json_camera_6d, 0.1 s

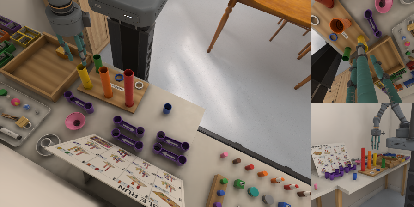R -295 -182 721, -10 50 86, -34 80 -50, 49. Base. Camera 791, 11 -48 -87
{"arm": {"position": [-0.295, -0.182, 0.721], "rotation": [0.936, 0.340, -0.085, -0.335, 0.798, -0.501], "gripper": 0.049}, "base": [0.000, 0.000, 0.000]}

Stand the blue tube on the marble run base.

{"arm": {"position": [-0.256, -0.197, 0.702], "rotation": [0.947, 0.315, -0.065, -0.305, 0.813, -0.496], "gripper": 0.049}, "base": [0.000, 0.000, 0.000]}
